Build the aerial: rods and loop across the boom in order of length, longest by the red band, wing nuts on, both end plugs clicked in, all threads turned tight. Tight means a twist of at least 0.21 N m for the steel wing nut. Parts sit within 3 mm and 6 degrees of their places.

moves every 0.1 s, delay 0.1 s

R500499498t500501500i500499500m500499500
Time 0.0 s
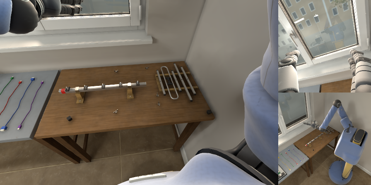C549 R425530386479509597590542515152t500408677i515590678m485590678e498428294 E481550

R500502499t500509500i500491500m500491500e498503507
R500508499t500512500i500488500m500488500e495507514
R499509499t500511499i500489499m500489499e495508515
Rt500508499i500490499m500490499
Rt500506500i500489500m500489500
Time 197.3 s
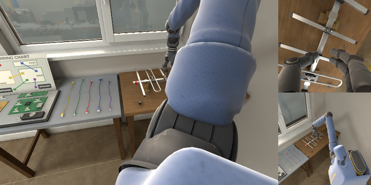C540 R558632458504600492548491412034t500470677i515526678m485526678e569466380 E437540

R495498480t500503499
R489498483500502500500
R483498490500502500500
R481499497500502500500t500501500
R481499505500502500500
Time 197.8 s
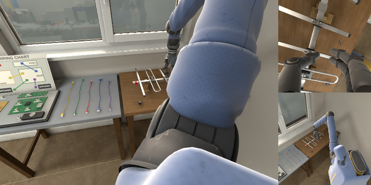C539 R555632450504600493543492410030t500474676i515526678m485526678e571464377 E437540

R485500511500502500500t500498501
R492499516500502500500t500496501
R499499518500502500500t500495502
R506499516500502501500t500494502
R513499513500502500500t500494502
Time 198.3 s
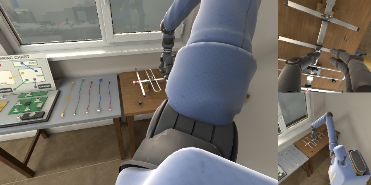C540 R549632456504600492540491409028t500476676i515526678m485526678e569467381 E437540

R518498506500503500500t500495501
R520498499501503500500
R518498491501502500500
R513497485500502500500t500502500
R506498481500503500500t500503499
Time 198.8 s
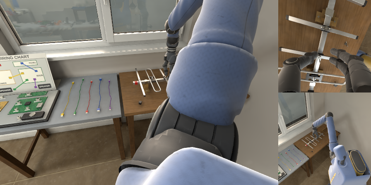C540 R556632459503600492536492407036t500468678i515526678m485526678e572468380 E437540

R499498480t500505499
R492499482500502500500t500506499
R486499486500502500500t500506499
R481499494500502500500e493504507
R480498501500502500500t500502499
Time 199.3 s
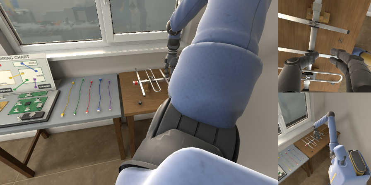C540 R555632450502600492532492405032t500472677i515526678m485526678e574465376 E437540

R483498509499502500500
R489499514500502500500t500498500
R496499517500502500500t500496501
R503499517500502500500t500495501
R510499514500502500500t500494502
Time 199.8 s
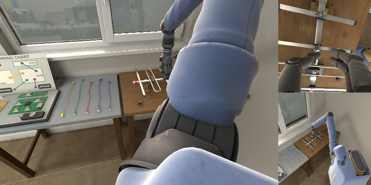C540 R548632455502600492528491404027t500477675i515526678m485526678e571467380 E437540

R516499510500503500500t500493502
R519498503t500494502
R519498495501502500500
R516498487501503500500
R510498481500503500500
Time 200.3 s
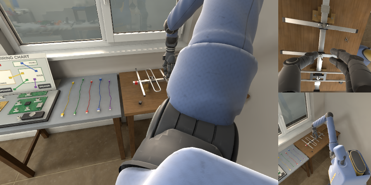C540 R555632459502600492524491403036t500468678i515526678m485526678e573469380 E437540

R502499479500502500500t500503499
R494499481500502500500t500504499
R488499485500502500500t500505498
R483499490500502500500t500506498
R481498498500502500500
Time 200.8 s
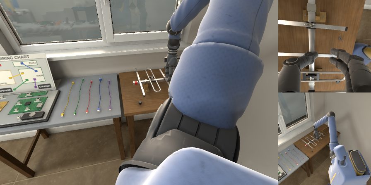C540 R555632450501600492519492402035t500469677i515526678m485526678e576466376 E437540

R481498505499502500500t500502500
R486499512499502500500
R491500517500502500500t500498501
R500499518500502500500t500496502
R507499516500502500500t500494502
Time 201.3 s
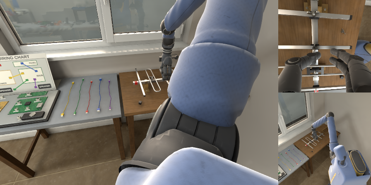C539 R547632453502600491515491402027t500477675i515526678m485526678e574469380 E437540

R514499512501502500500t500493502
R518499506501503500500t500493502
R519498498
R518498491500502500500
R512498484500503500500
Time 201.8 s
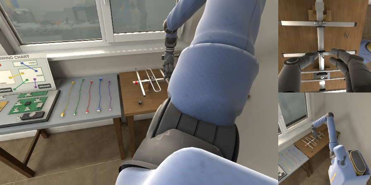C540 R553633459501600492511492401035t500469678i515526678m485526678e575471381 E437540

R506498480500503500500t500502499
R498498480500502500500t500504499
R491499483500502500500t500505499
R485499488500502500500t500505499
R481499494500502500500t500505498
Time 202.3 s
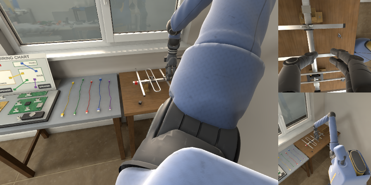C540 R555632451501600492507492401036t500468678i515526678m485526678e579468376 E437540

R481499502500502500500t500504499
R483499509500502500500
R489499515500502501500t500499500
R496499518500502501500t500497501
R504499518500502500500t500495501
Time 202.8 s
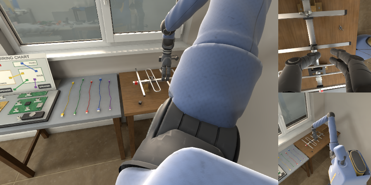C539 R546633453500600492502492400027t500477675i515526678m485526678e577470379 E437540

R511499514500502500500t500494502
R516498508500503500500t500493502
R519498502t500494502
R518498493501502500500t500496501
R514498489501503500500t500499500i500496500m500496500
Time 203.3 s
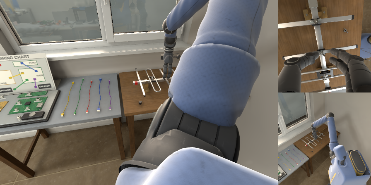C540 R551633459500600491498491400033t500471677i515526678m485526678e578473381 E437540

R501497499505502500500t500502499i500495500
R492499512509501499500t500503499i500495500m500495500e499503504
R491499512t500503499i500499500m500499500e496504506
Rt500509497i500495498m500495498
R500498499501500500500t500504500i500498500m500498500
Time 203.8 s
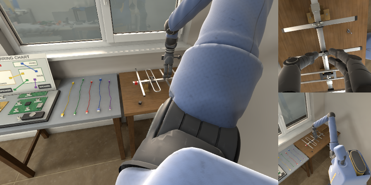C539 R552633462500600500496500400029t500470677i515522678m485522678e579472379 E437540

Rt500504501
Rt500502501
Rt500502500
R500500499t500508497i500493498m500493498
R501500499t500505500i500497500m500497500
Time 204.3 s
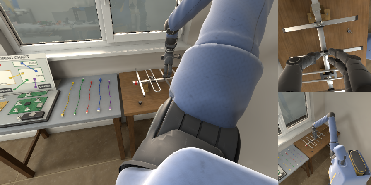C540 R552633462500600500496500400021t500476677i515520678m485520678e580471379 E437540

R501500499i500496501m500496501
R501499499t500502502i500497501m500498501
Rt500504500i500495500m500496500
Rt500505500i500494500m500495500
Rt500505500i500494500m500499500
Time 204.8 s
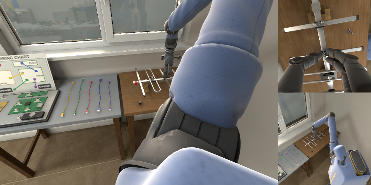C540 R552634462500600500496500400010t500482677i515514678m485515678e580472379 E437540

Rt500504500i500495500
Rt500503499i500497499m500496499
Rt500512494i500490495m500487495
Rt500522488i500484491m500479491
Rt500525486i500481490m500476489
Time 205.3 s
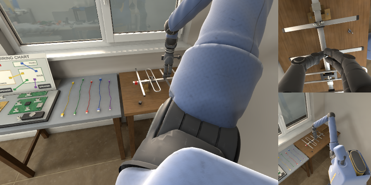C540 R552634462500600500496500400000t500488676i515507677m485513678e580472379 E437540

R501498499500503500500t500525486i500481490
R501497499500511500500t500524487i500480490m500480490
R501497499500518500500
R501498499500520501500
R501497499500520501500
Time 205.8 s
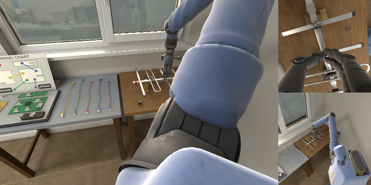C540 R552634461500600500482500402000t500490675i515506677m485510677e582473379 E437540

R501497499500520500500
R501498499500520500500
R500497499500520500500
R501497498500520500500
R501498498500520500500
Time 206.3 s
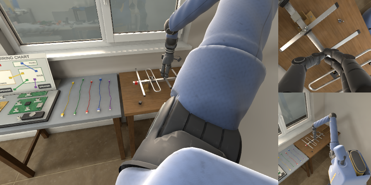C540 R552634461500600500449500414000t500490675i515506677m485510678e587476379 E437540

R501497498500520500500
R501497498500520500500
R501498498500521500500
R500498498501521500500
R500497498500520500500i500482491m500477489
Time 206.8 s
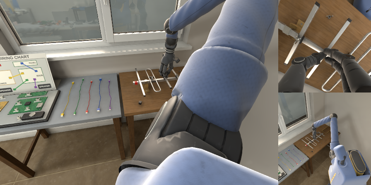C540 R551634461500600500422500438000t500490675i515505677m485512678e592480378 E437540

R500498498500520500500
R501498498500517500500
hold
hold
hold
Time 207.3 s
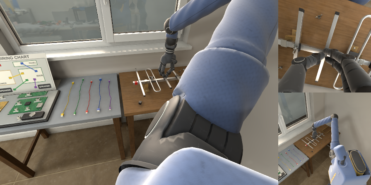C540 R551634460500600500407500462000t500490675i515505677m485513678e595483378 E437540

Rt500514493i500491495m500485494
Rt500501500i500499500m500498500
R501497498t500499500i500501500m500501500
Rt500498500i500502500m500502500
R500498499500501500500t500497499i500503499m500503499
R500499499t500493500i500511500m500506499
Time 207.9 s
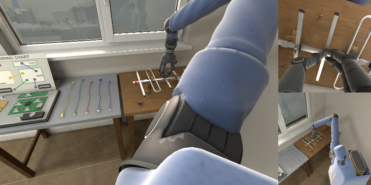C540 R551633460500600500407500463002t500487676i515507677m485516679e595483378 E437540

Rt500490500i500513501m500507499
Rt500493501m500504500
Ri500506501m500501500
Rm500499500
hold
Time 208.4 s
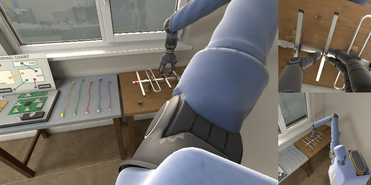C540 R551634460500600500407500463021t500477677i515520678m485522678e595483378 E437540

hold
R501496499
R502492500501499499500
R504487502504497499500
R507482505506494498500
R511477509510489496500
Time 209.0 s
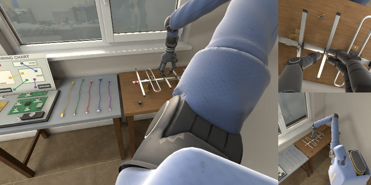C540 R553630462501600504408502461021t500477677i515520678m485521678e595481376 E437540

R516473514514485494500
R521472519516481492500
R526474524517478490500
R530478529516474488500e494484490
R533483532513471486500
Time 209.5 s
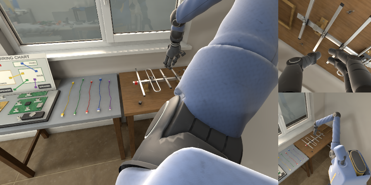C539 R563617473509595531428527436021t500477677i515521678m485521678e595470367 E437540

R535488535508470485500
R537495537504469486500
R538502539499468488500
R538508538495468491500
R535516537492468495500
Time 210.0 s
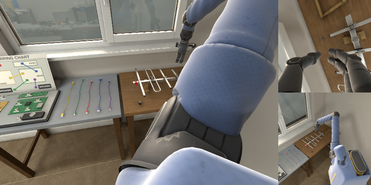C539 R582615494508590542483543411021t500477677i515521678m485521678e590467368 E437540

R533523535491470499500
R528530532490474502500
R522535528491478504500
R515538523493483504500
R509537518495489503500
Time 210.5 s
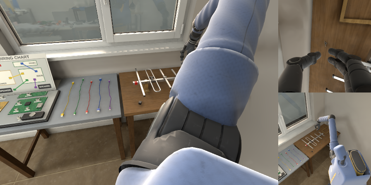C540 R596631511490596524528526408021t500477677i515521678m485521678e588488386 E437540

R504533512498494502500
R500527508500497501500
R499519504
R498512501
R499506500
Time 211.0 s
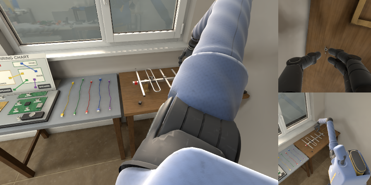C540 R597647516485597519535523409021t500477677i515521678m485521678e587507396 E437540

R499503500
R500500500500500500500
hold
hold
hold
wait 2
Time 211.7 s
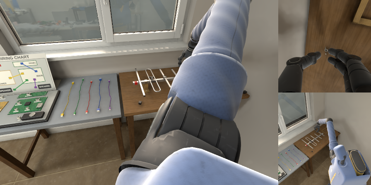C540 R597648517485597519535523409021t500477677i515521678m485521678e587509397 E437540

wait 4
R500503498502496498500
R500507497503493497500
R500508497502493496500
R501506498502495497500
R500508499501497498500
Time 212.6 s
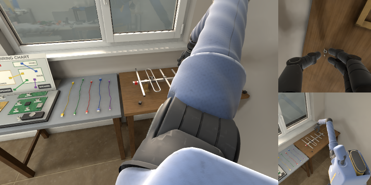C540 R597652517488597521544524414021t500477677i515521678m485521678e585509397 E437540

R499510500
R499509501
R499507500501500500500t500504500i500496500m500496500
R499503500t500505500i500495500m500495500
R500501499t500505500
